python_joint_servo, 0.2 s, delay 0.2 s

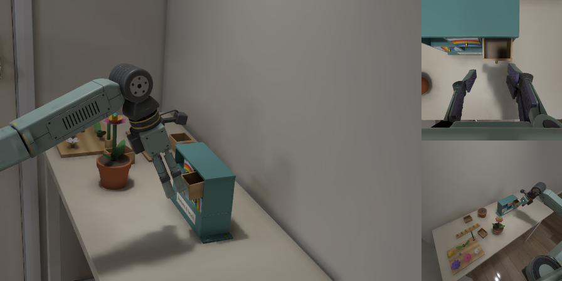R joints 84 99 -66 107 -79 88 13, 700 -201 139, 37 8 -93, 23 -97 1, 62. Torso joints 567. Base. Camera 542 -1390 746, 19 90 -39, 98 -17 8
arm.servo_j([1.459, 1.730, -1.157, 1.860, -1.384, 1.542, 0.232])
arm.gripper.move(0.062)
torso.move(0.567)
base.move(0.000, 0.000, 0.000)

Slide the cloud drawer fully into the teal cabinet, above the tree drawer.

arm.servo_j([1.372, 1.748, -1.189, 1.779, -1.398, 1.529, 0.236])
arm.gripper.move(0.044)
